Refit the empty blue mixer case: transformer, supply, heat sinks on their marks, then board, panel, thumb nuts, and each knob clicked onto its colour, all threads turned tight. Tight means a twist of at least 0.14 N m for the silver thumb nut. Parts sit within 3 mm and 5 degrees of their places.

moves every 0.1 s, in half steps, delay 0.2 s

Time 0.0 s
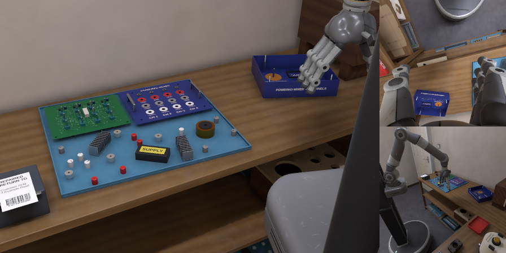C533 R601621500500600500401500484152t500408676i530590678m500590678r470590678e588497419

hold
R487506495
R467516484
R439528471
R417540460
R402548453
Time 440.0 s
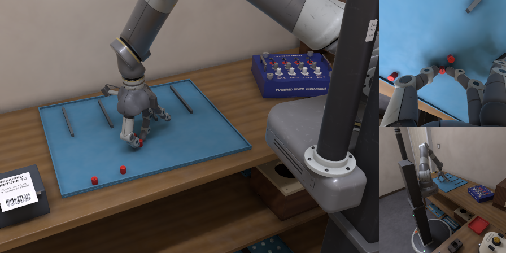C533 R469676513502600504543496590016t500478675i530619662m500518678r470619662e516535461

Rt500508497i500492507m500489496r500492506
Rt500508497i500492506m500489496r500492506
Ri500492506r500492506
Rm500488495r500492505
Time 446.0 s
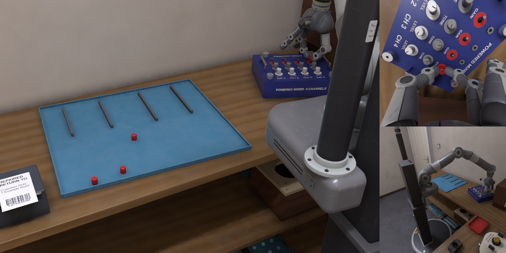C533 R616659622497600504441495580010t500481675i530608670m500514677r470594676e597544535

Rt500497500m500502500
R502494499t500497500m500503500
R504484499t500501500m500499500
R503478501t500501500i500504497m500501500r500507497
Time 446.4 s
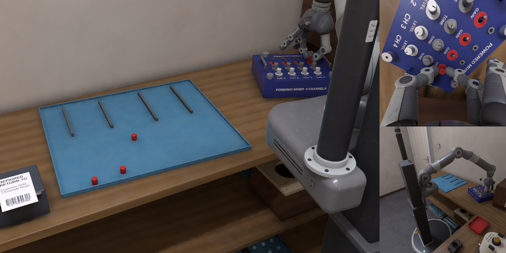C533 R616660622497600504441495580014t500479675i530608670m500516677r470594676e597544535

R500480500t500500501i500509494m500502500r500516491
R500488500i500509493r500517491
Rt500499501i500508493m500503501r500516490
Rt500499500r500513491
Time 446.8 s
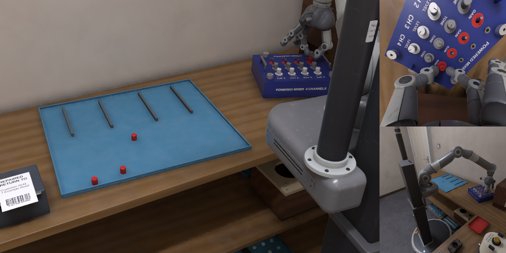C533 R617656622497600504441495580016t500479675i530612668m500518677r470601673e597542534

Rt500504500i500510492m500497501r500512490
Rt500505500m500495500r500509493
Rt500505500m500495500
Rt500505500m500494500
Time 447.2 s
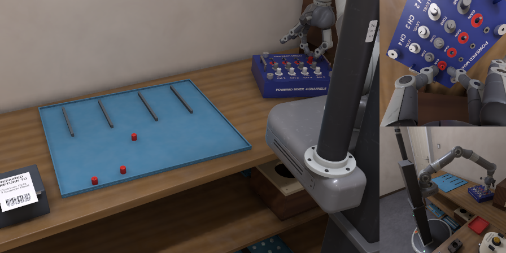C533 R617656622497600504441495580018t500478676i530616664m500520678r470620661e597542534

Rt500505500m500495500
Rt500505500m500494500
Rt500505500m500494500
Rt500505500
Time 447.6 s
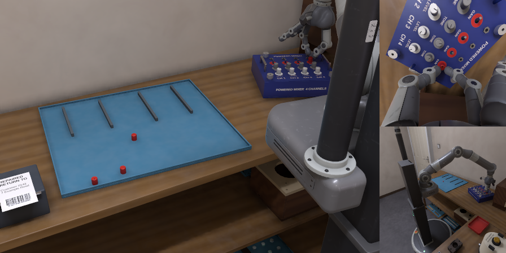C533 R617656622497600504441495580005t500484676i530623659m500513678r470625657e597542534

Rt500503499m500494498r500499500
Rt500513494i500499501m500479489r500497503
R500504500t500509496i500490508m500485493r500489509
R500514500t500503499i500490508m500495498r500489509
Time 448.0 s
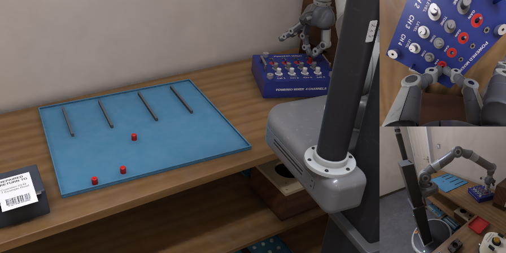C533 R617656622497600504441495580000t500488676i530623659m500509679r470624658e597542534

R500522500t500502499m500496498r500493506
R501532497t500502499i500498502r500498501
R501540497t500513494i500501499m500480491r500503498
R501538497t500525487m500465480r500503498
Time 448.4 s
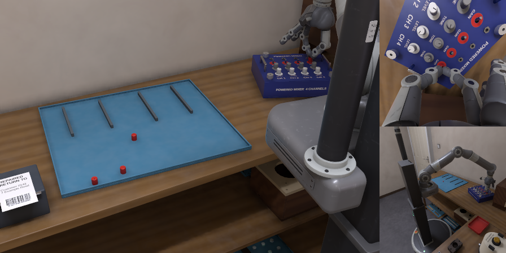C533 R617656622497600504441495580000t500489676i530613666m500507677r470613667e597542534

R502538496t500532481i500499500m500457471r500502499
Rt500531482i500499500r500498501
Ri500499500r500496502
R502534496t500529484i500504497m500457472
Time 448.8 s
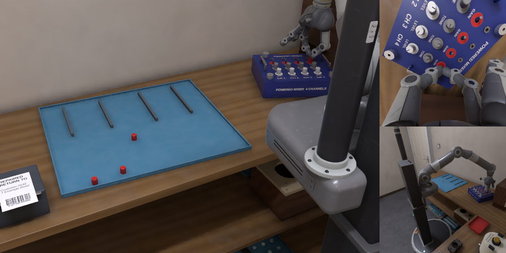C533 R616657622497600505441494580000t500490674i530610669m500506675r470613667e597543534

R502516496t500521489i500506496m500468482r500503498
R501496494t500505497i500514490m500490496r500511492
R492476488497500499500t500486501i500520485m500514502r500514489
R476462483t500485501i500516487m500516502r500511491
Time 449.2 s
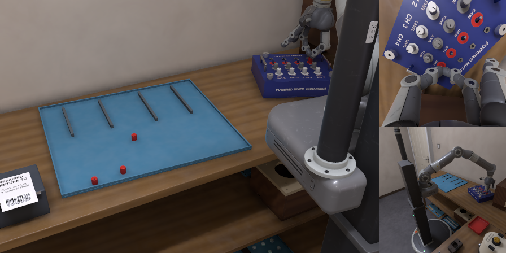C533 R616657622497600505441495580000t500490674i530606672m500506675r470610668e597543534

R444470463500498500500m500515502
R416490444
R398500432i500505496r500501499
R393502428499496498500
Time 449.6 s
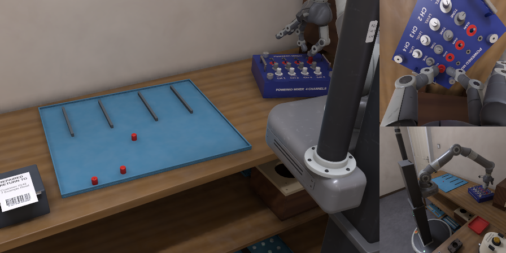C533 R610651617497600504440495580019t500477675i530621660m500520678r470624658e594536530

R393502428i500502498
R393502428498498501500e446464457
R394502430498498501500
R394504430498496501500
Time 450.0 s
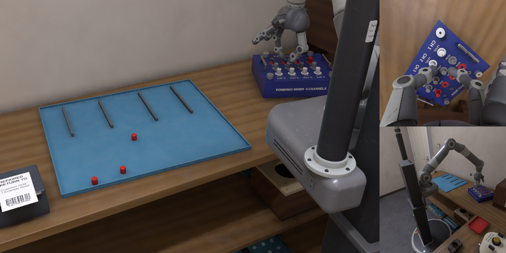C533 R587652602497600504439495579025t500475675i530625657m500523678r470624657e582524519

R393504428
R393502428500496500500
R393502428
R394502427497498499500
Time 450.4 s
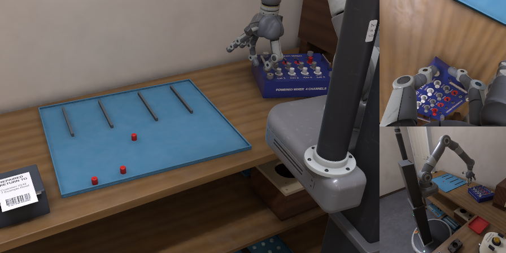C533 R563652586497600503437495578025t500475675i530624657m500523678r470624657e572518510

R393502428497496499500
R394504430
R393504428500498500500
R394502430500496500500e452498458
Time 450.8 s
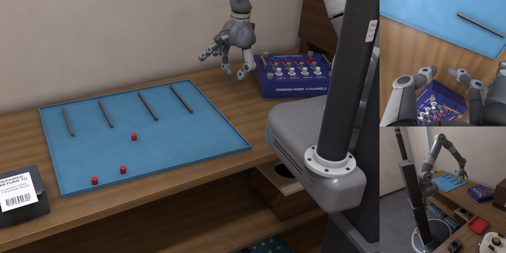C533 R539653570497600503435496576025t500475675i530624657m500523678r470624657e562514500

R394502427e453502459
R393502428498498501500e455504463
R393502428499496503500
R393502428
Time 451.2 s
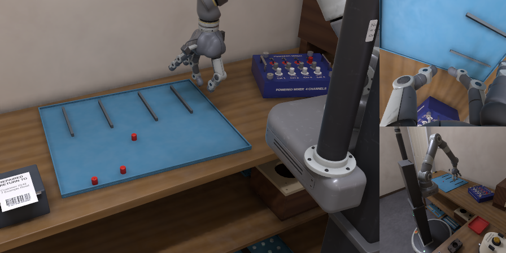C533 R515653554497600503434496575025t500475675i530624657m500523678r470624657e551514491

R393504428500498500500
R394504430500496500500
R394506430
R399514431500498500500
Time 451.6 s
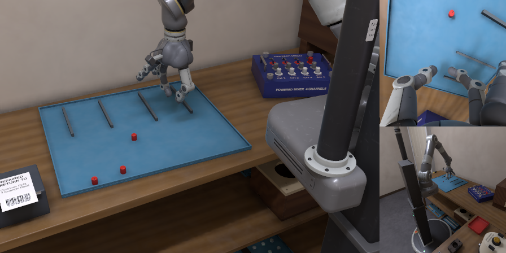C533 R491654537497600503432496573025t500475675i530624657m500523678r470624657e541517483

R418538444500498500500
R440560461
R468558481499498503500
R491544494
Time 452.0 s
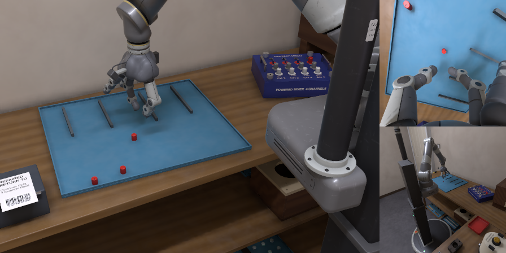C533 R469658523498600503431496572025t500475675i530624657m500523678r470624657e530523476

R502522499
hold
R501500502
hold
